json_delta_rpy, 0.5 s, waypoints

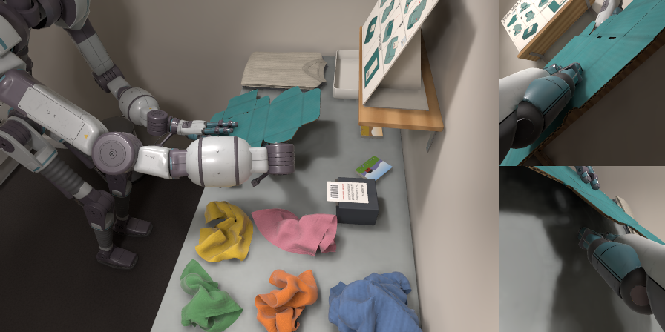R 892 -68 789, 31 27 -91, -51 86 8, 35, tips 72 128 92, 38 178 119, 6 189 126. L 598 98 724, 67 15 -73, -74 7 -67, 35, tips 66 -130 91, 36 -179 117, 6 -191 124. Base. Camera 1023 -957 1728, -19 68 -71, 98 21 -7

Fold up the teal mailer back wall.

{"right": {"position": {"x": 0.8, "y": 14.9, "z": -1.4}, "rotation": {"roll": 0.1, "pitch": 0.3, "yaw": 0.3}, "grip": 0.29, "index": {"index_x": -0.2, "index_y": -0.2, "index_z": 0.2}, "middle": {"middle_x": -0.1, "middle_y": -0.1, "middle_z": 0.0}}, "left": {"position": {"x": 1.0, "y": 0.1, "z": -5.4}, "rotation": {"roll": 0.5, "pitch": 1.0, "yaw": 0.0}, "grip": 0.27, "thumb": {"thumb_x": 0.8, "thumb_y": 0.8, "thumb_z": 0.2}, "index": {"index_x": 2.7, "index_y": 5.3, "index_z": 6.1}, "middle": {"middle_x": 1.0, "middle_y": 1.1, "middle_z": 1.4}}, "base": {"forward": 0.2, "left": 0.0, "turn_left": 0.0}}
